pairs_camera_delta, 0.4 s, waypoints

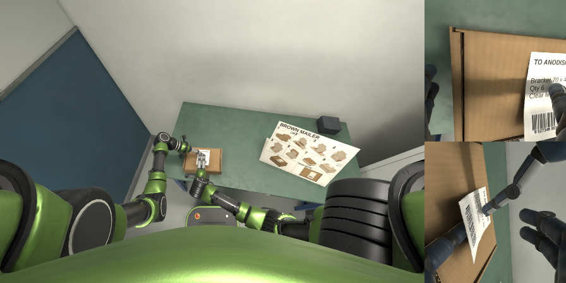R -60 114 910, 2 -67 74, 5 -74 -67, 57, tips 0 -38 146, 12 35 146, -12 36 146. L -133 86 978, 28 42 86, 96 -8 -27, 126, tips 0 73 146, 12 -74 147, -12 -74 147. Base. Head 0 62. Camera 981, 0 -47 -88

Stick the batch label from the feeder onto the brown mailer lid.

R: position x=+0 y=+0 z=+1 rotation rx=-0.4 ry=+0.0 rz=+0.0 grip=-1 thumb thumb_x=+0 thumb_y=+0 thumb_z=+0 index index_x=+0 index_y=+0 index_z=+0 | L: position x=-1 y=+18 z=+13 rotation rx=+0.0 ry=-0.4 rz=+0.1 thumb thumb_x=+0 thumb_y=+3 thumb_z=-1 index index_x=+0 index_y=+1 index_z=+0 middle middle_x=+0 middle_y=+0 middle_z=+0 | base forward=+0 left=+0 turn_left=+0.0
